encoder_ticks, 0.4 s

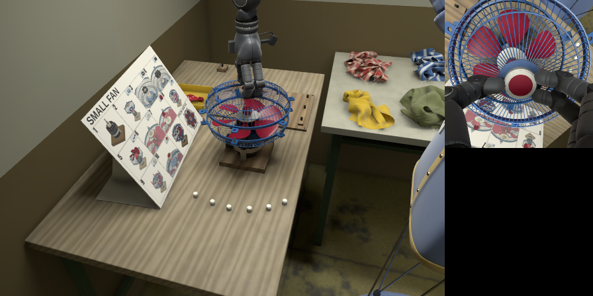R joints 137 27 -123 117 -62 33 49, 657 -97 243, -1 3 -100, -60 80 3, 37, tips 0 -30 159, 15 30 160, -15 30 160. Torso joints 621. Base. Camera 317 779 782, 34 -70 -62, -91 -41 -4
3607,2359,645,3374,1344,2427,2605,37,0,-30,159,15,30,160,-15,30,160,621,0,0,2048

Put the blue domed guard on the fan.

3596,2366,630,3380,1347,2404,2603,23,0,-7,147,15,11,152,-15,10,151,622,0,0,2048
